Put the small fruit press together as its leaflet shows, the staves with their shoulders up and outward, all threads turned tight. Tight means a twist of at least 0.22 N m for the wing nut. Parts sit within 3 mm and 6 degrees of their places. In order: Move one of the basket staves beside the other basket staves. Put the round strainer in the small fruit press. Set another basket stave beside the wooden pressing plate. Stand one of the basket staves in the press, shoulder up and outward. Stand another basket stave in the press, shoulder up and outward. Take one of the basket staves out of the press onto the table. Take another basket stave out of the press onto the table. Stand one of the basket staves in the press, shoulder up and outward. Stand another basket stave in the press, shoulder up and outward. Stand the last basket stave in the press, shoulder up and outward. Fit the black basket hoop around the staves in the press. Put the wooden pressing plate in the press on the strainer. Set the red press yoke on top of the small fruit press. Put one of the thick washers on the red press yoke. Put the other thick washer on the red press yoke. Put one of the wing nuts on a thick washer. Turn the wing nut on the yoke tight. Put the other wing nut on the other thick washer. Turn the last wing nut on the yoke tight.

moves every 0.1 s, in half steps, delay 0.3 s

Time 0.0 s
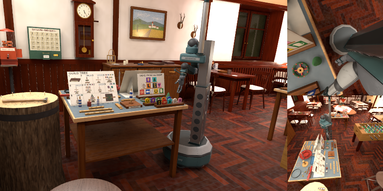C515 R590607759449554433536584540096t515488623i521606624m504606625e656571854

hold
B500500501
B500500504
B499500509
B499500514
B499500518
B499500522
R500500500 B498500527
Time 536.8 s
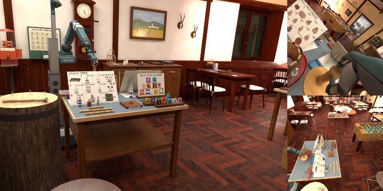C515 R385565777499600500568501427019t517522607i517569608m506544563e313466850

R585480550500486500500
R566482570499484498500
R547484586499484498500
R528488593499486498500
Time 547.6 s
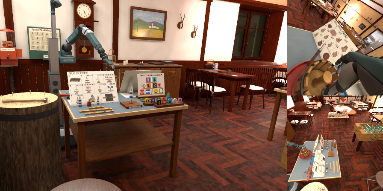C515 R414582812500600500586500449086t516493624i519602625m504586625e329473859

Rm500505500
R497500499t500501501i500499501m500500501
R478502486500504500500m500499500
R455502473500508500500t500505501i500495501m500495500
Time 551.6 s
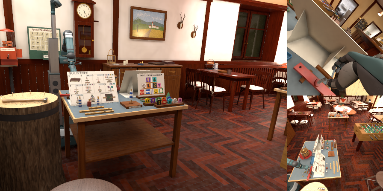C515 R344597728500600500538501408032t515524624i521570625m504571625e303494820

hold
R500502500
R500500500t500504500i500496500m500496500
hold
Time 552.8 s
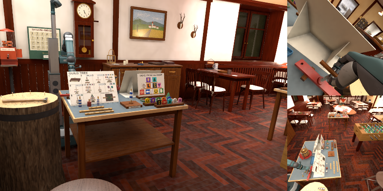C515 R344603728500600500538500408018t515529624i521562625m504563625e303497819

Ri500501500m500498500
Rt500503499i500497499m500500499
Rt501510498i500493498m500498498
Rt501516496i499489497m500496498
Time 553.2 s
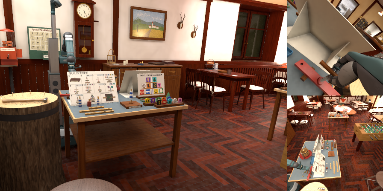C515 R344603728500600500538500408014t515531624i521560625m504559626e303497819

Rt501514495i499490496m500495498
Rt501512496i499490496m500495498
Ri500490496
hold
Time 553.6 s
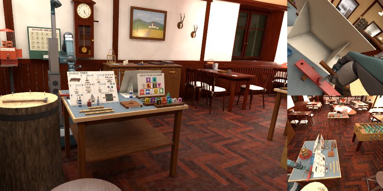C515 R344603728500600500538500408007t516536623i521558625m504559625e303497819

hold
R500494500t501512496
R500490500
R500480500
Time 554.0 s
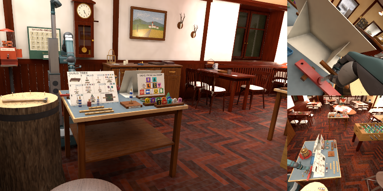C515 R344604728499600500538500408006t516536623i521557625m504558624e303497819

R499466503
R497452508
R495438513
R489428523
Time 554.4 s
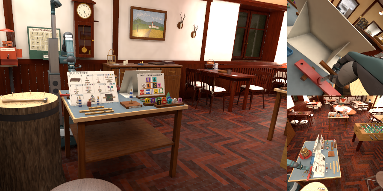C515 R344602728499600500538501408006t515536623i521557625m504558625e303495819

R486420534
R482416545
R479412553
R476412561502502499500
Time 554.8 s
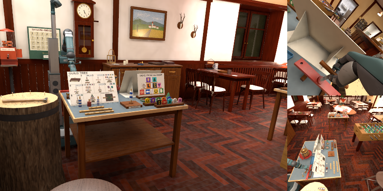C515 R342590732500600500538500408006t515536623i521557625m504558625e300483825

R473412567
R472412570
R470410570
R471414568
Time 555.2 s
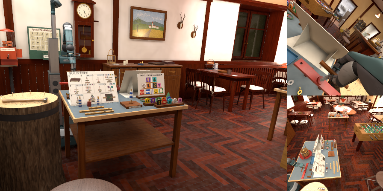C515 R338572744500600500537500407006t515536623i521557625m504558625e295467838

R474418564
R476426556
R479436548
R485450537
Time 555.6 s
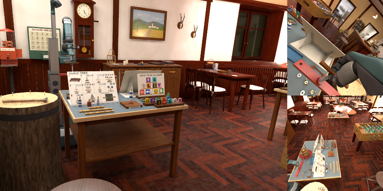C515 R331555758500600500537500407006t515536623i521557625m504558625e288453854

R489462528
R494474519
R496482511500500500500
R498488505
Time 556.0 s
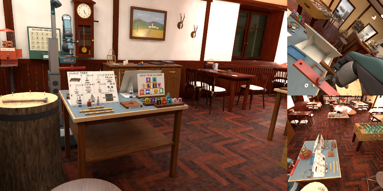C515 R327544767500600500537500407006t515536623i521557625m504558625e284448865

hold
hold
hold
B502500500
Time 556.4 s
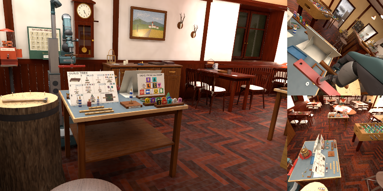C515 R326541769500600500537500407006t515536623i521557625m504558625e283447867

B509500500
B520500500
B531500499
B540500498
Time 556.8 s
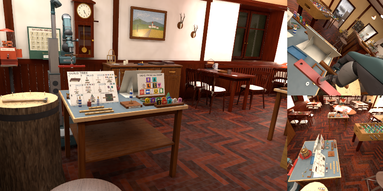C515 R327541770500600500537500407006t515536623i521557625m504558625e284447868

B549500498
B556500499
B562500499
B566500499
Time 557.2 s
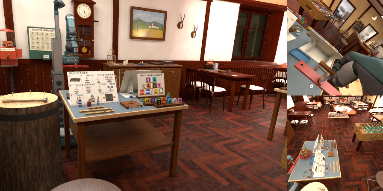C515 R340541776500600500537500407006t515536623i521557625m504558625e299447875

B567500499
B567500499
B565500499
B560500499
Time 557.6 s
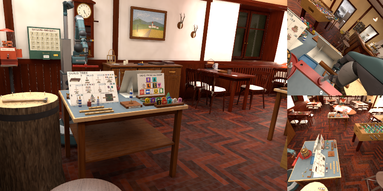C515 R364541789500600500537500407006t515536623i521557625m504558625e324447888

B555500500
B547500500
B538500500
B528500500
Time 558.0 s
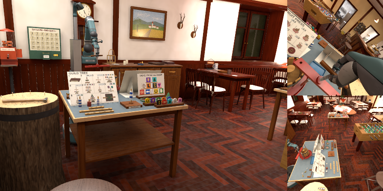C515 R388541801500600500537500407006t515536623i521557625m504558625e347447900

B518500500
hold
hold
hold
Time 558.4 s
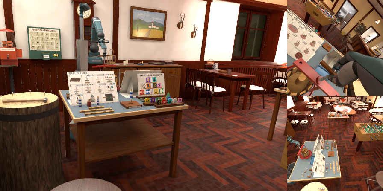C515 R401541808500600500537500407006t515536623i521557625m504558625e358447906

hold
hold
hold
hold
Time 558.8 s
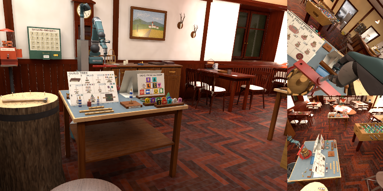C515 R401541808500600500537500407006t515536623i521557625m504558625e359447906

R503494501
R506496504500498500500
R514500506500496500500
R522502509500496500500
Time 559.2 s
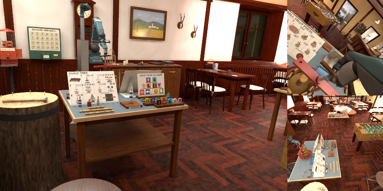C515 R402541808500600500537500407006t515536623i521557625m504558625e359447906

R530504512499494498500
R536504514499494498500
R536506514500492500500
R536506514500492500500
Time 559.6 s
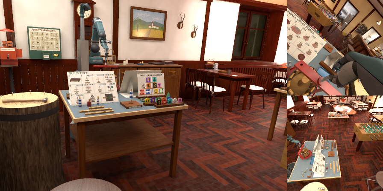C515 R405543809500600500539500408006t515536623i521557625m504558624e360448905

R530504512
R523502511499496498500
R517498507m501494498
R509496505
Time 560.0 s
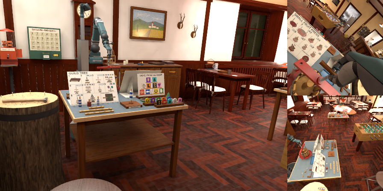C515 R413545812500600500544500410006t515536623i521557625m504558625e362448904

hold
hold
R501494502500500500500
hold
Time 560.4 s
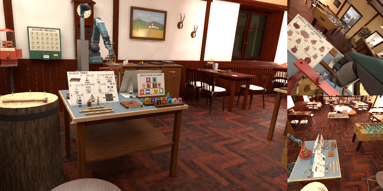C515 R416546813501600500546500411006t516536623i521557625m505558625e363448904

hold
hold
R498494501
hold
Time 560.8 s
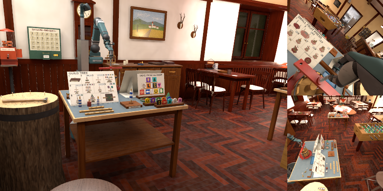C515 R416546813501600500546500411006t516536623i521557625m505558625e363449904

R496494500
hold
R497494499
R497496499
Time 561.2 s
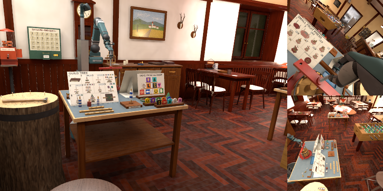C515 R416546813501600500546500411006t516536623i521557625m505558625e363449904

R497496499
hold
R498494501
R497496504
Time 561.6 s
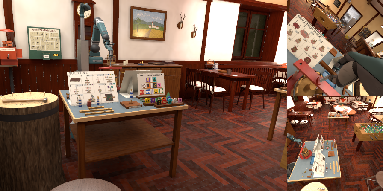C515 R415547812501600500546500411006t516536623i521557625m505558625e363449904

R499496503
R500496500
R501496497
R501496497
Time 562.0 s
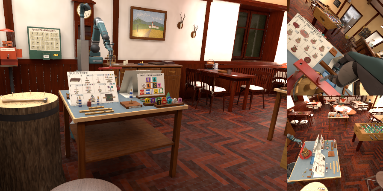C515 R415547813501600500545500411006t516536623i521557625m505558625e363449904

R500496500
R499496503
R498496505
R498496505
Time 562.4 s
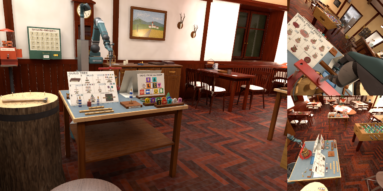C515 R415547812501600500545500411006t516536623i521557625m505557625e363449903

R499496503
R500496500
R501498497
R500500500
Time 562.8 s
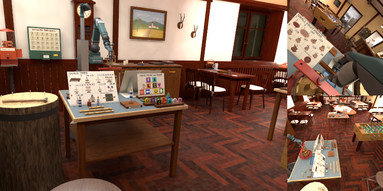C515 R415548813501600500546500411006t516536623i521557625m505557625e363449903

R498498501500500500500
R499496503
hold
hold
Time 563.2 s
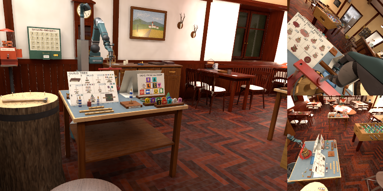C515 R415549812501600500546500411006t516536623i521557625m505557625e363449903

hold
R500504500
R500514500
R500520500
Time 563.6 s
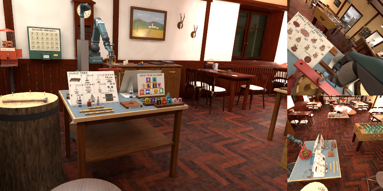C515 R415549812501600500546500411006t516536623i521557625m505557625e363449902

R499520503
R499520503
R501516502
R500508500i499491498m500494497
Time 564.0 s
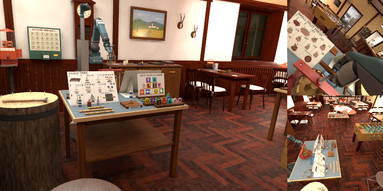C515 R415553812500600500546500411006t516536623i521557625m505557625e365450900

hold
hold
hold
R498500501t501510497i500494497m500496497
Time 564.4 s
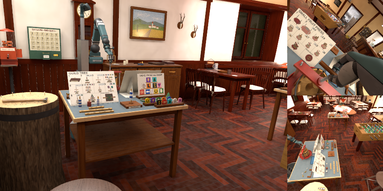C515 R415557812501600500546500411006t516536623i521557625m505557625e366451899

Rt500503499i500498499m500499499
R499500503t500499500i500501500m500501500
Rt500497500i500503500m500503500
Rt500495500i500505500m500505500
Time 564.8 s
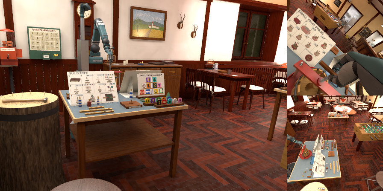C515 R415557812501600500546500411006t516536623i521556625m505557624e366451898

Rt500488500i500513499m500512500
Rt500492501i500512500m500510501
Ri500508500m499506501
Ri500502501
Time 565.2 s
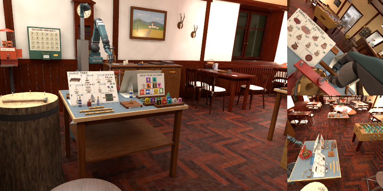C515 R415557812501600500546500411014t516532623i521561625m505561625e366451899

Rt500499500i500499500
hold
hold
hold
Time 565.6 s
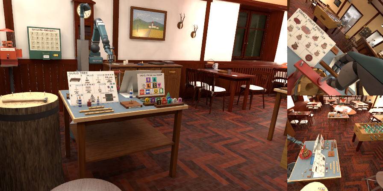C515 R415557813501600500546500411030t515525624i521570626m504569626e366451899

R500480500
R500460500
R500456500
R500466500
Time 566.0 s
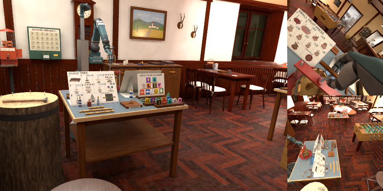C515 R415557813501600500546500411030t515524624i521569625m504569626e365451899

R500480500
hold
hold
hold
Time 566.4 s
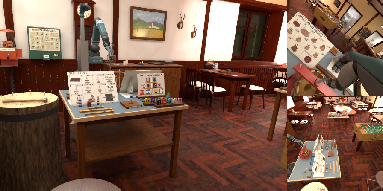C515 R415549812501600500546500411030t515524624i521569625m504569626e363449903

hold
Rt500496501i500505501m500496498
Rt499485502i498517502m501483486
Rt500473501i496529501m502476469
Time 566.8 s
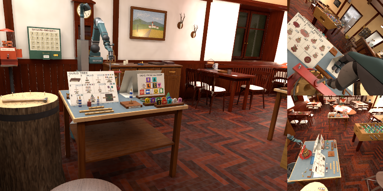C515 R415548813501600500546500411030t515524624i521569625m504569626e363449903

Rt500470499i495529498m502478459
Rt501476497i496520496m501492467
Rt500487497m501500480
Rm500500490
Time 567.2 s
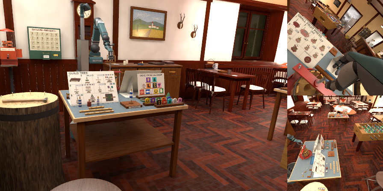C515 R415548813501600500546500411049t515506626i519592628m505549604e363449903

hold
Rm500499497
hold
hold
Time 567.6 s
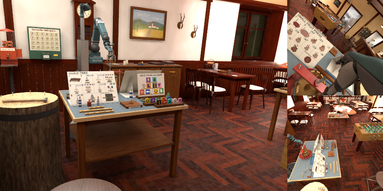C515 R415548813501600500546500411070t515488623i516602625m506544576e363449903

hold
hold
hold
R490484516t500501501i500502500
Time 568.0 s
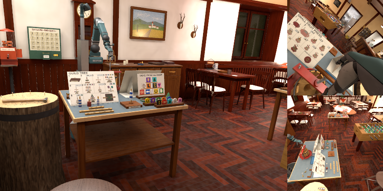C515 R415548813501600500546500411070t515488623i516602625m506544574e363449903

R477470536t500504501i500499500
R467464550
R465470555500502500500t500505501i499496501
R467490554t500503501i499496501
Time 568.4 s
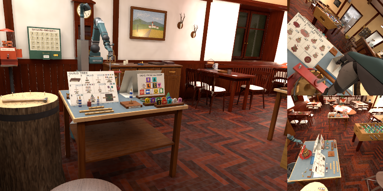C515 R413546815501600500545500411070t515488623i516603625m506544574e361447907

R468512549t500506502i500492502m500500499
R472534543t500504500i500496500m500499500
R475552539503502501500t500507500i500497500
R477572536t500503499i500499499m500500501
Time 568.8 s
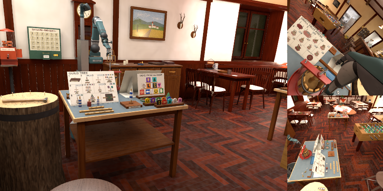C515 R406542826501600499545499410063t515493624i515599626m506544574e355444919

R479586530t500502499i500498499
R481596529t500502499i500497499
R480596528t500504499i500496498
R481596529500502500500t500505497i500494495
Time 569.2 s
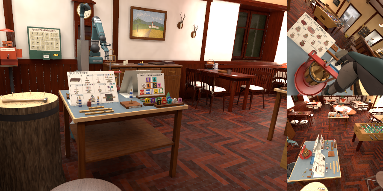C515 R400555834500600500544500410054t515500625i515594626m506543574e356444917

R481596529t500507493i500494493
R481596529i500495492
R481598529t500503494i500496492
R481596529t500505491i500496493
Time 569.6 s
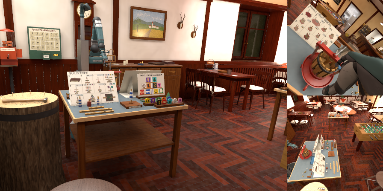C515 R396576841500600501543500410045t515505623i515587622m506544575e362448904

R481596529500502500500t500504497i500499500m500500499
R481596529t500507497i501495500m500500497
R481598529t501505494i501496495m500500499
R481598529t500503494i500497493m500500501
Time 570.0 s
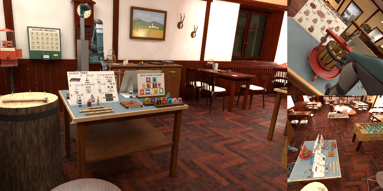C515 R392597847500600500542500409036t516511613i515581613m506544575e370460885

R483594529t501505495i501494495
R485584528499502498500t500502498i500498499
R486568522t501504499i501496500
R493538512t500502499i500498499m500500499
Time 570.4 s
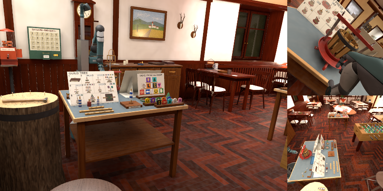C515 R388618853499600501542501409028t516517608i516577608m506544574e378480867

Rt500504499i501495498m500500497
R498500501t500499500i500498500m500500499
Rt500502499i500496499m500500499
Rt500499500i500500501m500500502
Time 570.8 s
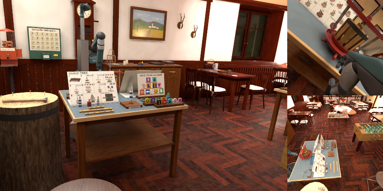C515 R386629857500600500541500409022t517521606i517573607m506544574e380492861

R500500500t500501500i500502500
B500500497
B500500487
B500500474
